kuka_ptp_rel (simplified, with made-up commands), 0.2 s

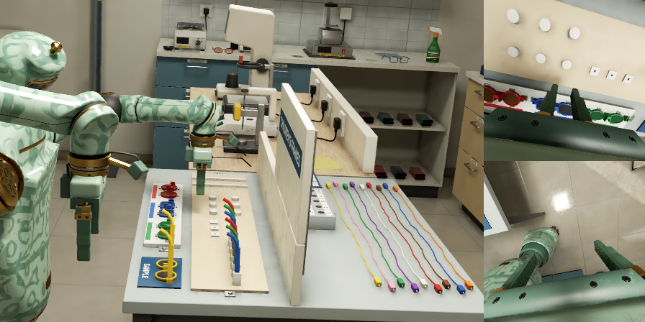R joints 34 139 -12 130 164 -91 45, 286 -378 228, 0 0 -100, 0 -100 0, 110. L joints 94 67 -79 98 129 -119 72, 489 393 73, 0 0 -100, 1 -100 0, 26. Torso joints 287. Base. Camera 440 -1661 751, 7 96 -28, 100 -6 6

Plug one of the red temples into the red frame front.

L: PTP_REL {A1 1.09, A2 -4.24, A3 -1.38, A4 3.51, A5 0.28, A6 0.37, A7 7.61}
